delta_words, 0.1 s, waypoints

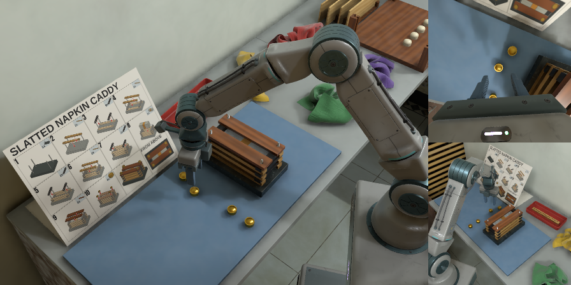R -55 988 813, 0 100 0, 28 0 96, 50. Base. Camera 1091, 0 73 68, 100 0 0

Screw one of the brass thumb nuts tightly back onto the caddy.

R left 3 down 40 near 2 ccw 3 B500500500
